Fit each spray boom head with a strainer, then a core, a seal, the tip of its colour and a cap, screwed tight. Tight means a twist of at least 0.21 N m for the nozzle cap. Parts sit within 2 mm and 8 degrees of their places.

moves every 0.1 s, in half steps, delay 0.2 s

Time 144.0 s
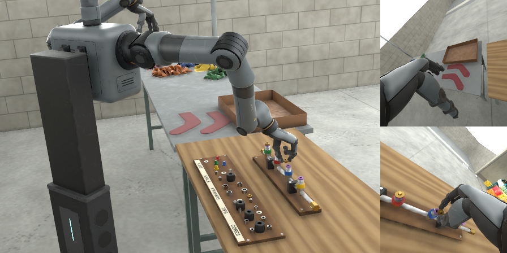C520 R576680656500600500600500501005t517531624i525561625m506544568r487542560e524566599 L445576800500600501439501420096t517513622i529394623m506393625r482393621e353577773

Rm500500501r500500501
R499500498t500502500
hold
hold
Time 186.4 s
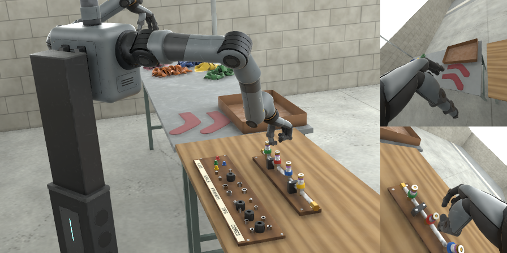C520 R573675684497600502584501555008t517529607i525563609m506544574r487540566e529567608 L445575800500600501439501420096t517513622i529394623m506393625r482393621e353576773

hold
hold
Rt500499501i500502502m500500501
Rt500494507i501510510m500501511
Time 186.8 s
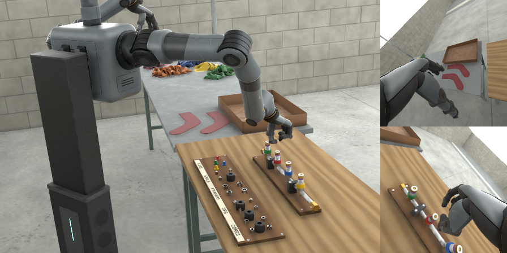C520 R573675684497600502584502555008t517529607i525563609m506544575r487540567e529566608 L445576800500600501439501420096t517513622i529394623m506393625r482393621e353576773

Rt499478515i502526516m500515534
Rt500467515i503535513m500537546
Rt501468508i503531504m500558537
Rt501477500i501515499m500545518
Ri501507498m500528502
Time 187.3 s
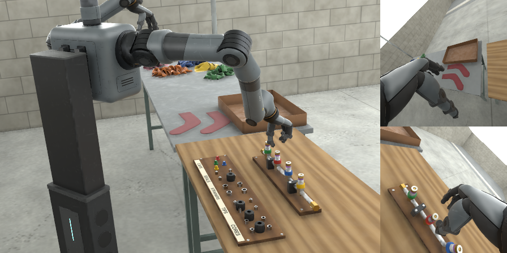C520 R573675684497600502584502555045t516510622i527588625m506555607r487540567e529566608 L445576800500600501439501420096t517513622i529394623m506393625r482393621e353576773

Rm500513499
hold
R498498501t500502500i500496501m500499500
R495490510500498500500t500504501
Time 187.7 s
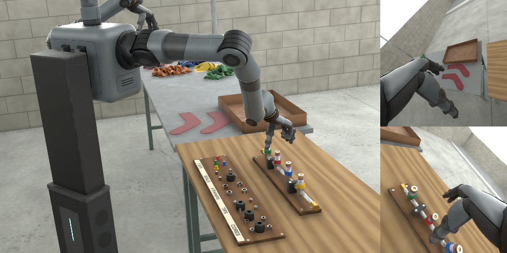C520 R573675684497600502584502555096t517488622i529606623m506603624r487540567e529566608 L445576800500600501439501420096t517513622i529394623m506393625r482393621e353576773

R493484522t500506501i499494501m500493500
R493488529500496500500t500509501i499494500m500494500
R490494533499496498500t500511501i499492500m500492500
R491498534499496498500t500512500i499489500m500489500
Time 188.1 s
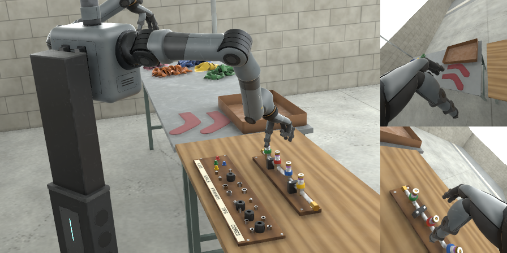C520 R572673687497600502583502556094t517491623i529601625m506602624r487540567e529565609 L445575800500600501439501420096t517513622i529394623m506393625r482393621e353576773

R490500535t500504500i500498500m500497500
R491502534499496498500t500512500i500494500m500493500r500500498
R490504533499496498500t499504500m500496500r500501500
R490504533501496497500t500509500i499490500m500490500
